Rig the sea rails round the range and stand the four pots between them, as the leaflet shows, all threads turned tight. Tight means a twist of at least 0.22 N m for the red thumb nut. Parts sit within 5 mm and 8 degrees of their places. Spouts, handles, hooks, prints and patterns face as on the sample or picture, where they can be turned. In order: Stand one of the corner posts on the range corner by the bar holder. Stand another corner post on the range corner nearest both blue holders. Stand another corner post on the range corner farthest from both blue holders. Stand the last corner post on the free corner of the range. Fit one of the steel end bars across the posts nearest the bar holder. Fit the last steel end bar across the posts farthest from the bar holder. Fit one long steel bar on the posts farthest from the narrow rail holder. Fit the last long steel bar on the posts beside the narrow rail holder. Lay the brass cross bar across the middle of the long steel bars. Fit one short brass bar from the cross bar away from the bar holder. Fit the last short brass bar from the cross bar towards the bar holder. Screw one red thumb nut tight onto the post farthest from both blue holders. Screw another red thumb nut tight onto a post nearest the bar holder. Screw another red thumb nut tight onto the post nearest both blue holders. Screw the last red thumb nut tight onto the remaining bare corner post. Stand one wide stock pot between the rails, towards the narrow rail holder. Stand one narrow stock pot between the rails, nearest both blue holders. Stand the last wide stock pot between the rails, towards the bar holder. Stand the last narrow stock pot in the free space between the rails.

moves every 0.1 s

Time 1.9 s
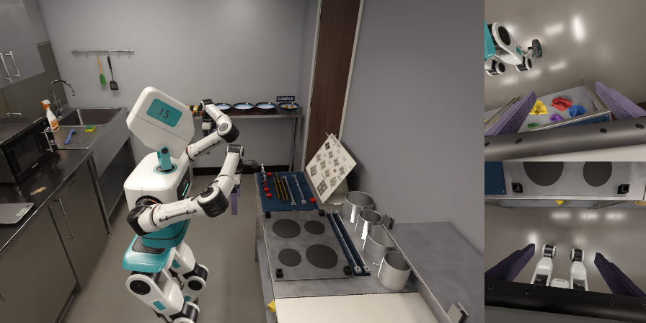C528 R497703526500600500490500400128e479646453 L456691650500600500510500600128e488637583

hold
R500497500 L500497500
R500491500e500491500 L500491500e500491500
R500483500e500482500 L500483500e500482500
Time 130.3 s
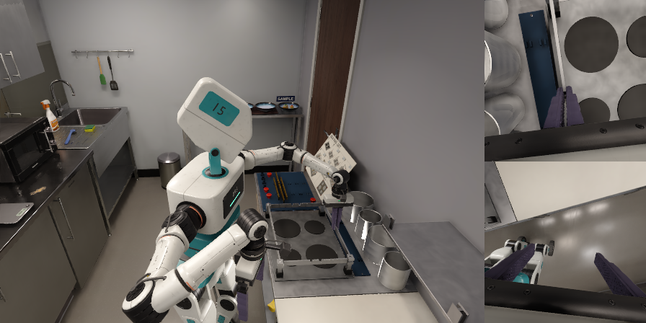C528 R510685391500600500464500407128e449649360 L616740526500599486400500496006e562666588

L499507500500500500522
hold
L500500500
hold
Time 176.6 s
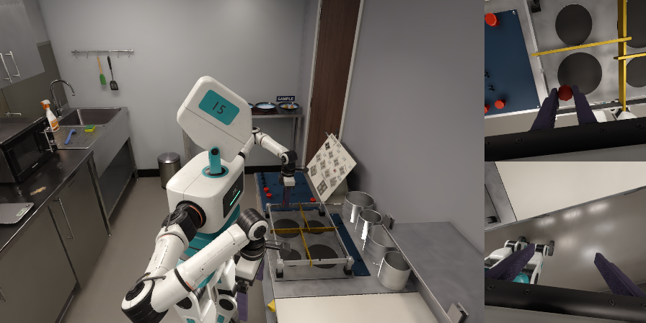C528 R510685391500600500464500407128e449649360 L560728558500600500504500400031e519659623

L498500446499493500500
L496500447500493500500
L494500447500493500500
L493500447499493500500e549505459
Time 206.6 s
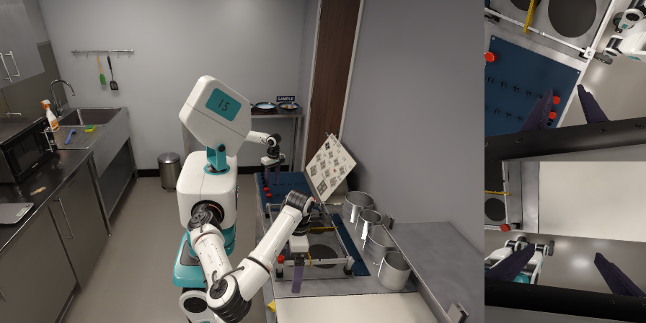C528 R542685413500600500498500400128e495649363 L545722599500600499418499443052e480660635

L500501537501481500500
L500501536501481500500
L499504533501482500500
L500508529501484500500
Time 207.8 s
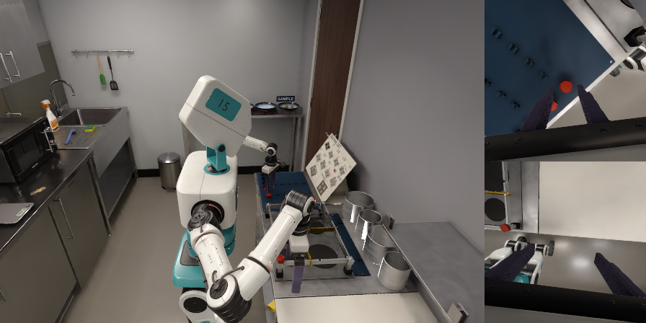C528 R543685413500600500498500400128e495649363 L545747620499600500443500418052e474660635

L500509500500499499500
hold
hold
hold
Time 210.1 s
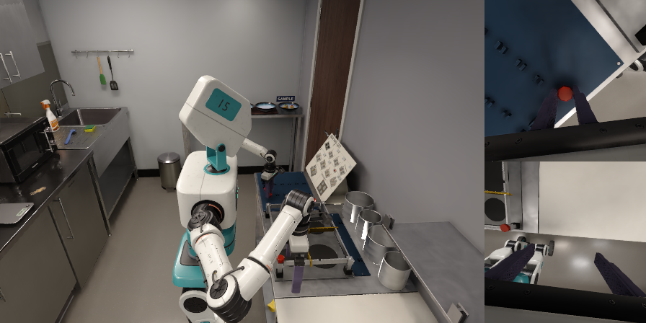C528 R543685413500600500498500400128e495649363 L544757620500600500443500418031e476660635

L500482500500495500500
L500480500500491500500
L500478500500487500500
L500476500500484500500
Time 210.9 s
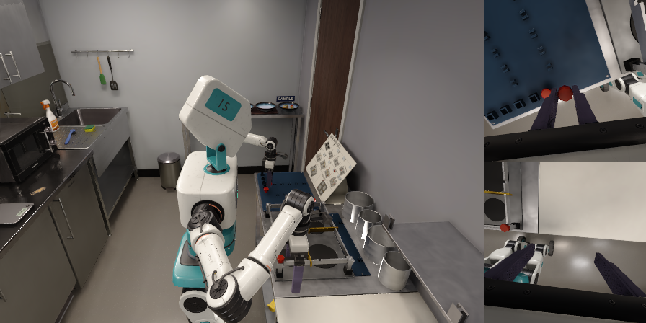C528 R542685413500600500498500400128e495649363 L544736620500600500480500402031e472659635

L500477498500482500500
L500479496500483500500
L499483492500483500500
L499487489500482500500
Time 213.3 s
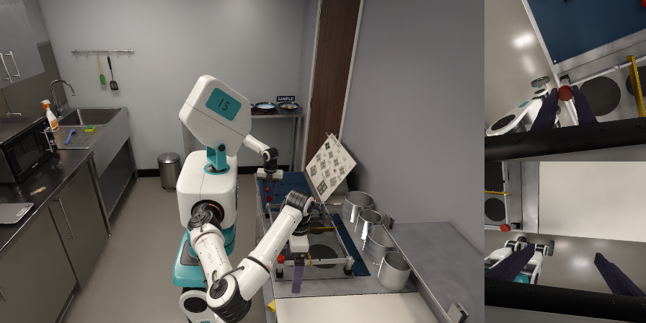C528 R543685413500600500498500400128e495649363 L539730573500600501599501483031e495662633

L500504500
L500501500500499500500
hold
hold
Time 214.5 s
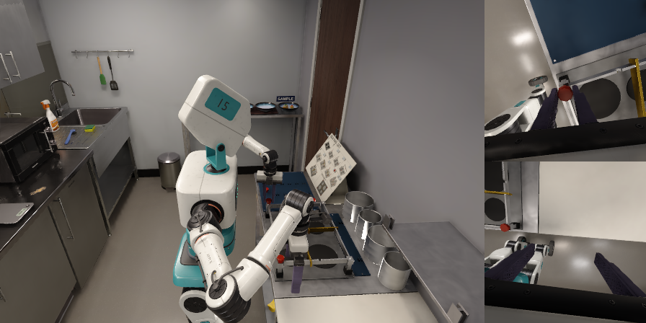C528 R542685413500600500498500400128e495649363 L539733573501600500599499487031e494663633

L500503501
L500499501
L499498500
hold
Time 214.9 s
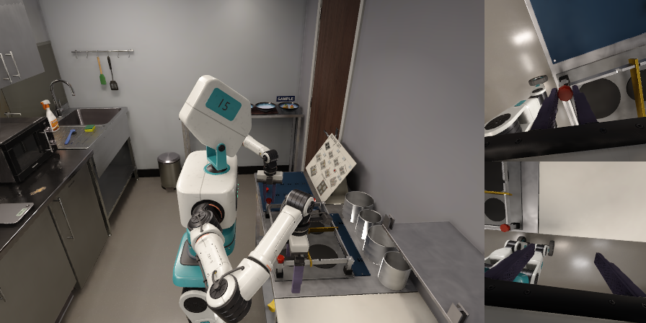C528 R543686413500600500498500400128e495649363 L539733573500600500599500487031e494663633

L499500500
L499503500
L500505500
L500505500
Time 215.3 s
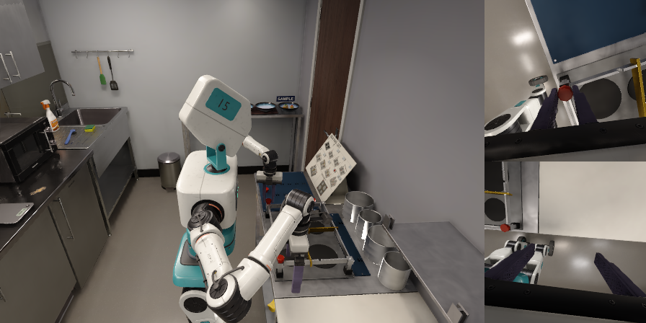C528 R542685413500600500498500400128e495649363 L539734573500600500599500487031e494663633

L500504500
hold
hold
L500501500500523500500
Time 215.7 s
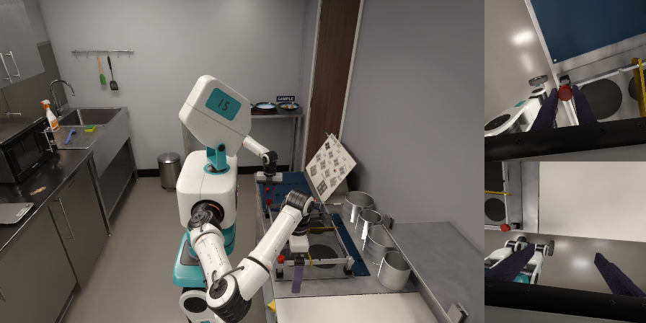C528 R542685413500600500498500400128e495649363 L539735573500600500599500486031e494663633

L500501500500546500500
L500501500501553500500
L500501500500554500500
L500501500500554500500
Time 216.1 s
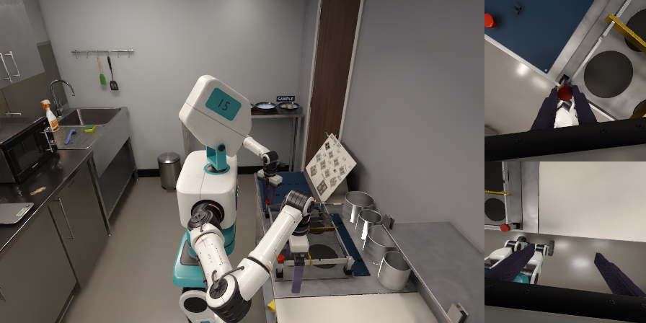C528 R542685413500600500498500400128e495649363 L539735573499600500563501423031e494663633

L500501500500554500500
L500501500500554500500
L500501500500554499500e499497501
L500501500499554500500
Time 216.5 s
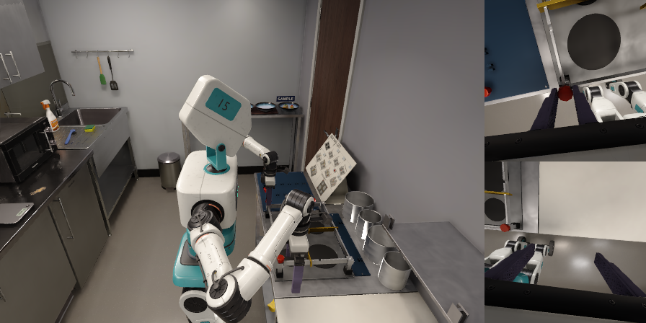C528 R542685413500600500498500400128e495649363 L539735573499600501497501400031e495663633

L500501500499554500500
L500501500500554500500
L500501499500554500500
L500501499499554500500
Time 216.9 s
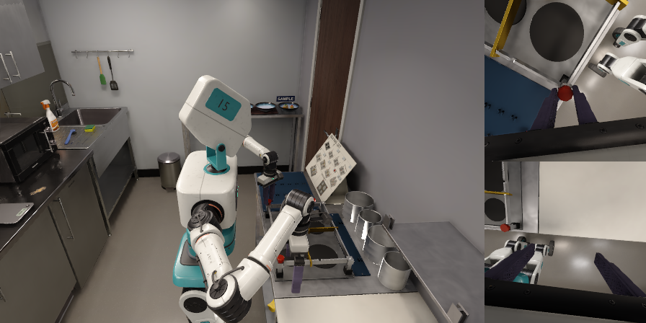C528 R542685413500600500498500400128e495649363 L539735573500600501418501442031e495663633

L500501500499554500500
L500501499500554500500
L500501499500554500500
Re499500500 L500501499500554501500e500497500
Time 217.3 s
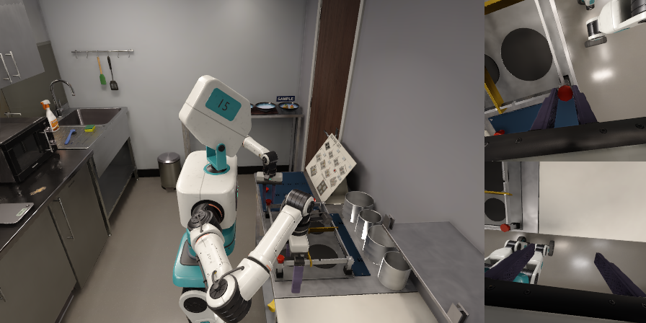C528 R542685413500600500498500400128e495649363 L539735573501600501402500521031e495664633

L500501500499554501500
L500501500499554501500
L499501499500554501500
L499501499500554500500
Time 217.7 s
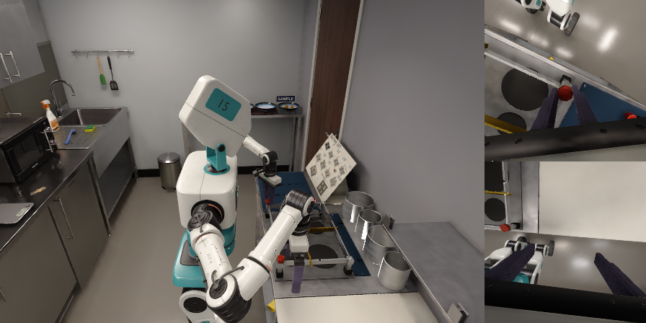C528 R542685413500600500498500400128e495649363 L539735573500600501449500586031e494663633

L499501500500554501500
L500501500500553501500
L500501500500553501500
L499501500500554501500
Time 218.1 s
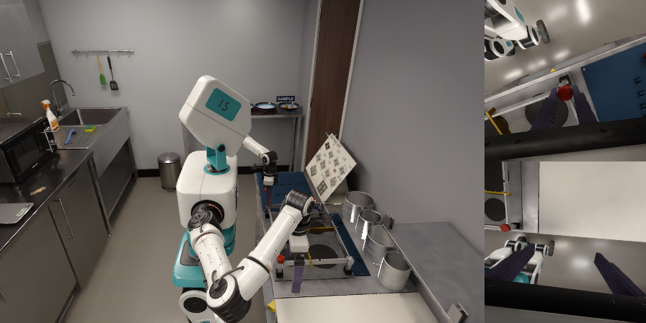C528 R542685413500600500498500400128e495649363 L539735573500600500528500596031e494663633

L499501500501550500510
L499501500501529500500
L500501500500503501500
L500501500500476501500e503498500
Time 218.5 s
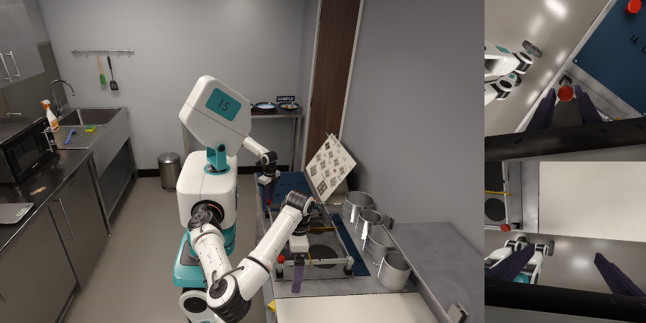C528 R542685413500600500498500400128e495649363 L539735573500600500566500575041e494663633

L500500500500456500500
L500499500500448500500
L500500500500446500500
L501500500500446500500
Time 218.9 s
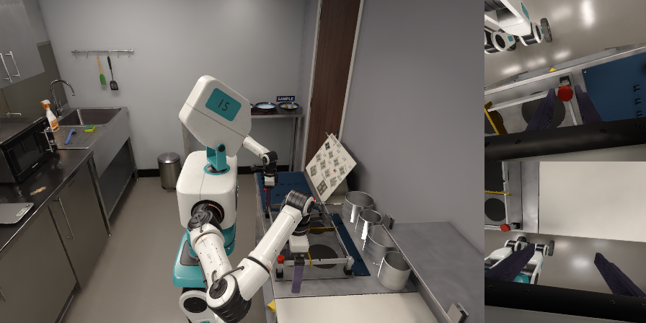C528 R542685413500600500498500400128e495649363 L539735573500600500498500600041e494663633

L500500500500447500500
L500500500500447500500
L500500500500447500500
L500500500500446500500e501497501
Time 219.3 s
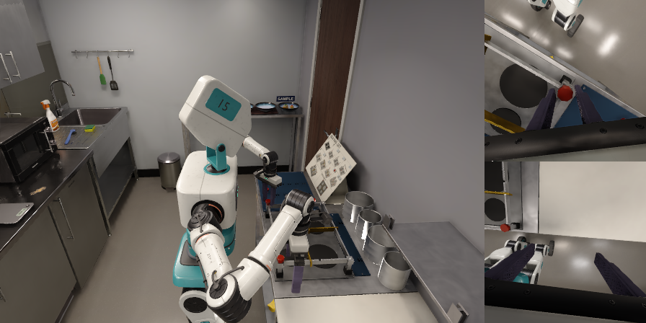C528 R542685413500600500498500400128e495649363 L539735573500600500426500567041e494664633

L500500500500446500500
L500500500500447499500
L500500500500447500500
L500500500500446500500
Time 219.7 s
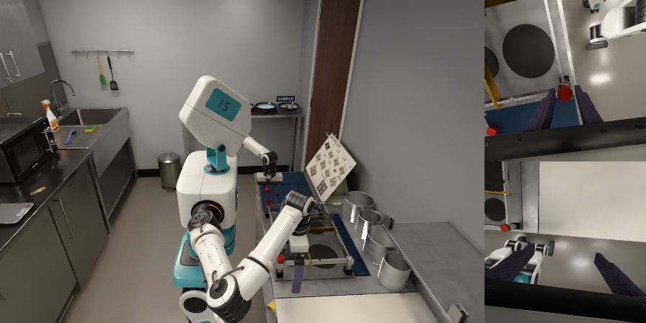C528 R542685413500600500498500400128e495649363 L539735573500600500400500491041e495663633

L500500500500446500500
L500500500500447499500
L500500500500447499500
L500500500500447500500
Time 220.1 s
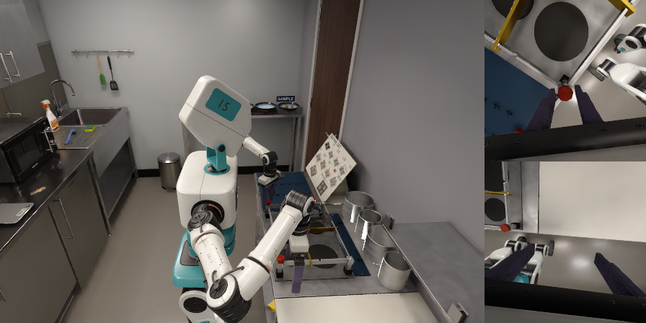C528 R542685413500600500498500400128e495649363 L539735573500600501439501421041e494664633

L500500500500447500500
L500500500500446500500e500498501
L500500500500446500500
L500500500500447499500
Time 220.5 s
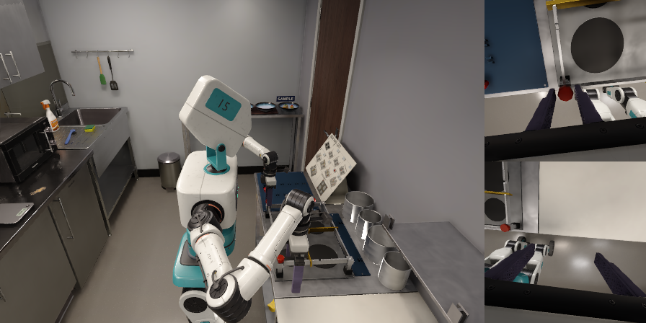C528 R542685413500600500498500400128e495649363 L539735573500600500517500401041e495663633

L500500500500447500500
L500500500500446500500
L500500500500446500500
L500500500500447500500
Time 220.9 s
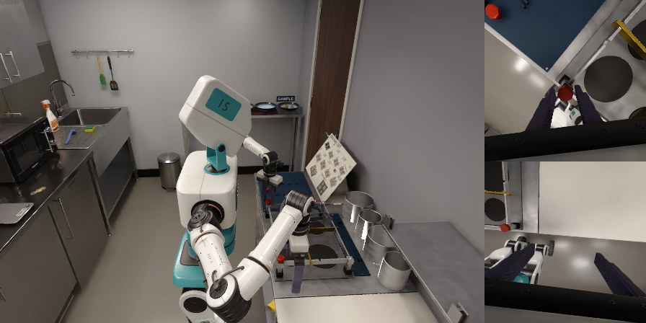C528 R543685413500600500498500400128e495649363 L539735573500600500584500445041e494664633

L500500500500447500500e500498501
L500500500500447500500
L500500500500450500460
L500500500500467500500
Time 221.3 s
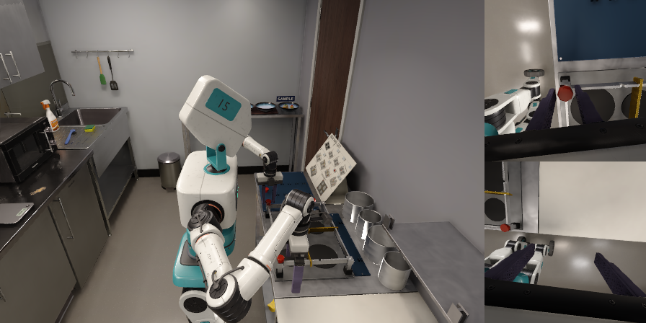C528 R542685413500600500498500400128e495649363 L539735573500600500598500522041e494663633

L500500500500486500500
hold
hold
hold
hold
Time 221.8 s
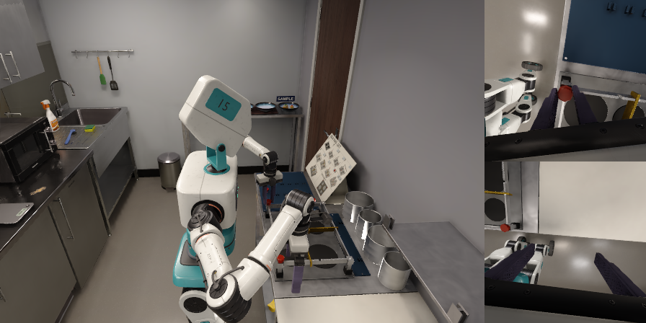C528 R542685413500600500498500400128e495649363 L539735573500600500594500534031e494663633

L500500500500523500500
L500500500500546500500
L500500500500553500500
L500500500500554500500
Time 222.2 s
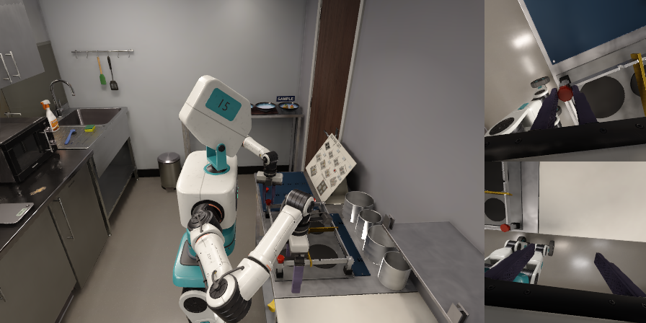C528 R543685413500600500498500400128e495649363 L539735573500600500595500470031e494664633

L500500500500554500500
L500500500500554500500e502497500
L500500500500554500500
L500500500500554500500
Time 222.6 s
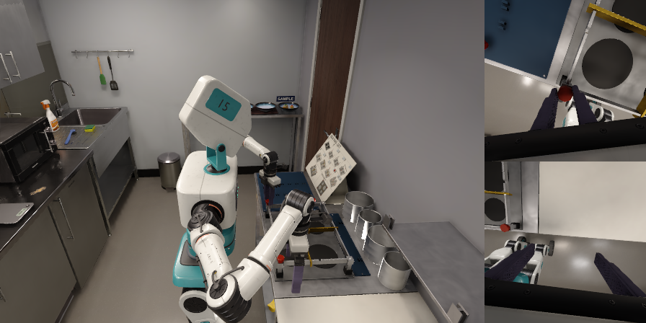C528 R542685413500600500498500400128e495649363 L539735573500600500551501414031e495663633

L500500500500555500500
L500500500500555500500
L500500500500554500500
L500500500500554500500
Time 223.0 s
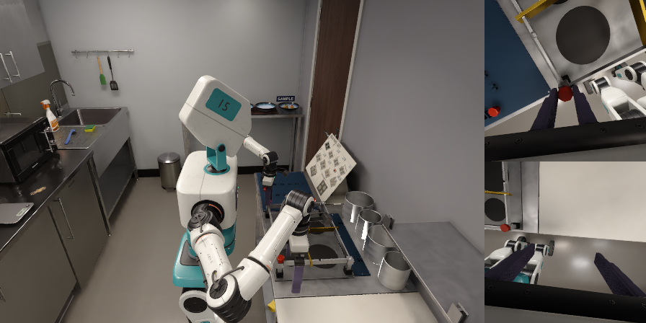C528 R543685413500600500498500400128e495649363 L539735573500600501460501408031e495663633

L500500500500554500500
L500500500500554500500
L500500500500554500500e501497500
L500500500500554501500
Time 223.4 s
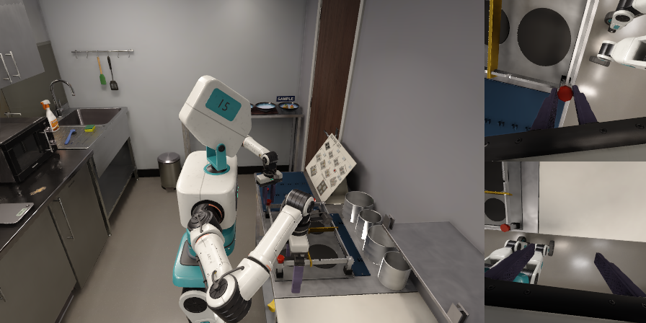C528 R542685413500600500498500400128e495649363 L539735573500600501405501467031e495663633

L500500500500554501500
L500500500500554500500
L500500500500554500500
L500500500500554500500
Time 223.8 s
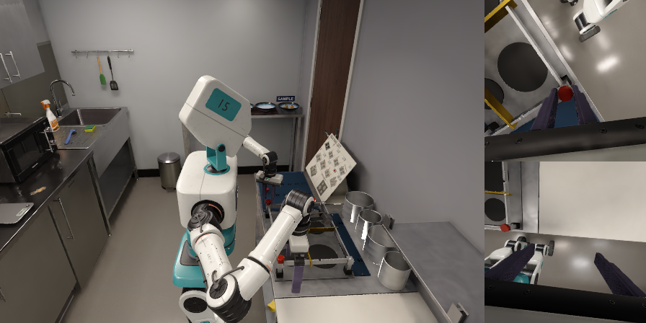C528 R542685413500600500498500400128e495649363 L539735573500600500412500548031e494663633

L500500500500554501500
L500500500500554501500
L500500500500554500500
L500500500500554500500
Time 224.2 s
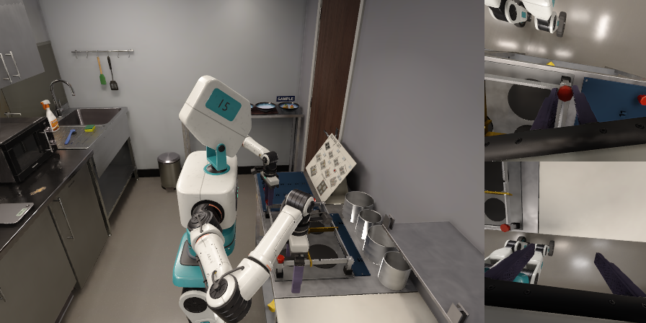C528 R543685413500600500498500400128e495649363 L539735573500600500466500594031e494663633

L500500500501555500500e502497501
L500500500501555500500
L500500500500554500500
L500500500500550500510
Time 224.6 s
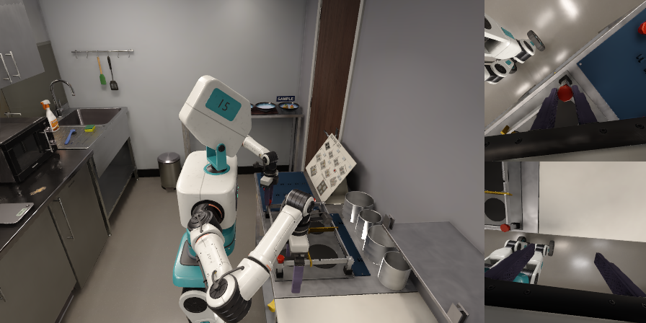C528 R543685413500600500498500400128e495649363 L539735573500600500555500583031e494663633

L500500500501529500500
L500500500501503500500
L500500500500476500500
L500500500500456500500
